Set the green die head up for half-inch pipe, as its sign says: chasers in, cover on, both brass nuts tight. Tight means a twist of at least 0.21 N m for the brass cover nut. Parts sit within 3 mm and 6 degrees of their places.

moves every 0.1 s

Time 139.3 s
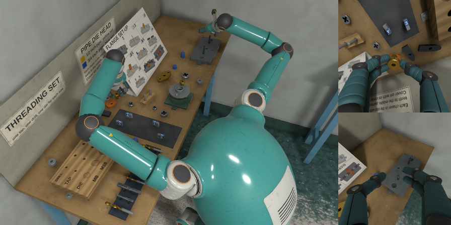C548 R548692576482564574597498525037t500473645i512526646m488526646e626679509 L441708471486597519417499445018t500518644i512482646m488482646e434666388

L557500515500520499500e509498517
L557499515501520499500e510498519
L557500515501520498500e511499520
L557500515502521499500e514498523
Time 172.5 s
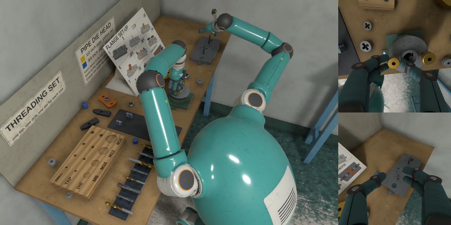C548 R548692576482564574597499525037t500473645i512526646m488526646e626679509 L508718488501600500553500585022t500520646i512481646m488480647e481648419

L500501500500510500500t500499500i500504501e490508503
L501501500500519500500t500496498i500502499m500504499e483515505
L501501499499534501500t500490496i500506498m500509498
L501501499499548501500i500506497
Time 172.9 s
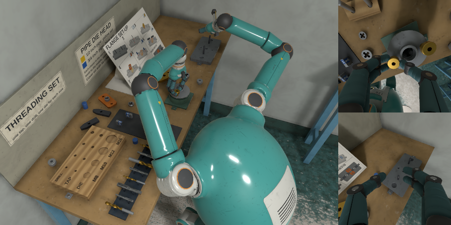C548 R548692576482564574597499525037t500473645i512526646m488526646e626679509 L508718488500600499581500558019t500518645i512482646m488481646e477652421

L501501499500554500500t500489496i500507497m500507498e485518506
L500500498500555500500t500488495i500508497m500508497
L500500498500555500500
L500500499500555500500t500487495i500508497m500509497
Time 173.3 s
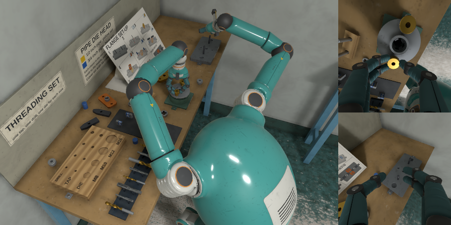C548 R549692576482564574597499525037t500473645i512526646m488526646e626679509 L508718488500600500598500480018t500517645i512482646m488481646e471659423

L500500499500555500500t500486495i500510497m500510497e495509503
L500500499500556501500
L499501499500556501500t500486494
L499501499499555500500i500511496m500511496e495509502
